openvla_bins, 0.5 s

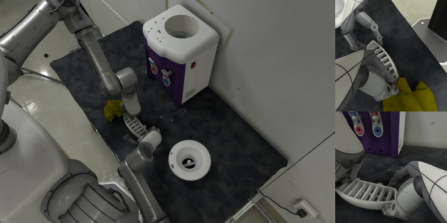R -102 109 1171, -37 5 93, 77 -54 34, 39, tips 14 22 134, 24 77 136, 7 77 136, -12 71 131. L -200 6 1194, -41 18 90, -55 -83 -9, 0, tips 16 -37 135, 24 -53 135, 6 -54 137, -11 -51 131. Base. Camera 1088, 1 -52 -85

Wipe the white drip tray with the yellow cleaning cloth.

128 128 128 128 128 128 58 127 128 128 128 128 128 128 128 128 128 128 128 131 125 131 128 128 128 0 128 128 128 128 128 128 128 128 128 128 128 128 128 128 128
